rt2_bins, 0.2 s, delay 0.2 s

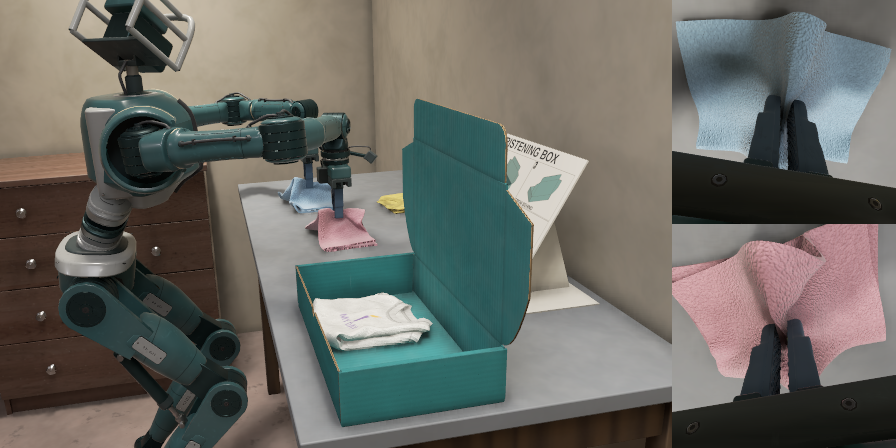R 472 -130 65, 0 -1 -100, 1 -100 1, 8. L 461 201 63, 0 0 -100, 0 -100 0, 8. Base. Camera 152 -1611 497, 20 94 -29, 97 -22 -4

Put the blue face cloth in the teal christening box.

0 127 127 142 128 128 128 245 127 128 142 128 128 128 246 128 128 128
